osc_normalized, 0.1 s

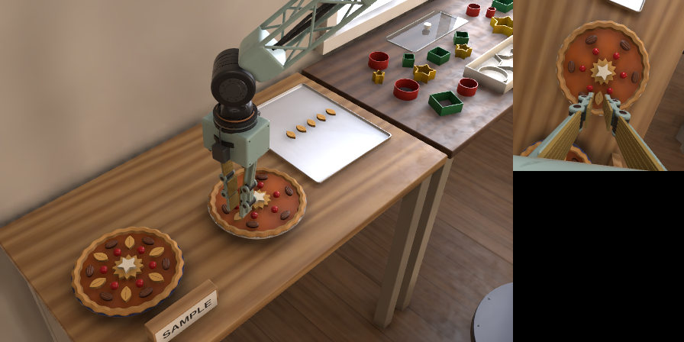R 721 -635 82, 0 0 -100, -19 98 0, 24. Camera 1292 67 998, -49 -55 -67, -74 67 -1

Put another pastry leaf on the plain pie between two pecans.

[-0.109, -0.052, 0.033, -0.004, -0.001, 0.108, 0.69]
